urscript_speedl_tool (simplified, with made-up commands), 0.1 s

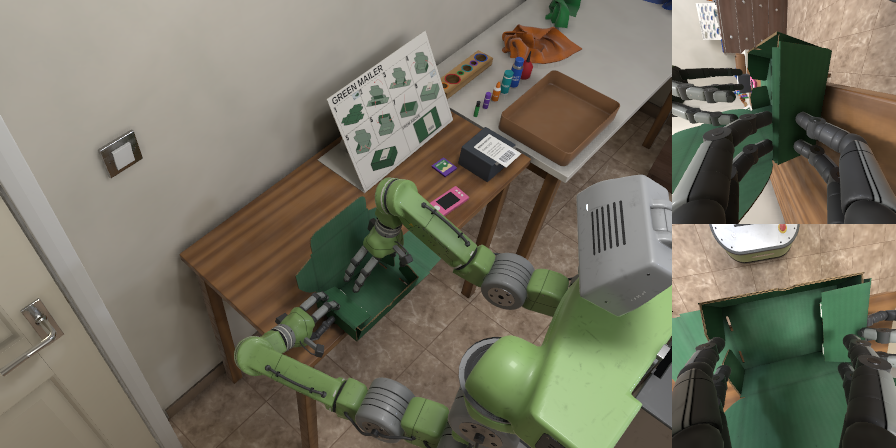R 101 1297 869, -13 99 -9, -79 -16 -59, 126, tips 18 -74 147, 18 74 147, -18 74 146, -18 -74 147. L -16 1343 784, 61 40 68, -27 92 -29, 24, tips 18 20 147, 18 -20 147, -18 -20 146, -18 20 147. Base. Camera 2182, 0 79 61, 100 0 0

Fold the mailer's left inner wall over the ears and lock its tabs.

right: speedl(in_tool([-0.003, 0.002, -0.003, 0.04, 0.01, -0.03]), a=5)
right: rq_move(0)
right: set_thumb([0.000, 0.000, 0.000])
right: set_index([0.000, 0.000, 0.000])
right: set_middle([0.000, 0.000, 0.000])
right: set_ring([0.000, 0.000, 0.000])
left: speedl(in_tool([-0.011, -0.038, -0.024, 0.07, -0.01, 0.06]), a=5)
left: rq_move(213)
left: set_thumb([0.000, 0.000, 0.000])
left: set_index([0.000, 0.000, 0.000])
left: set_middle([0.000, 0.000, 0.000])
left: set_ring([0.000, 0.000, 0.000])
set_base([0.000, 0.000, 0.00])
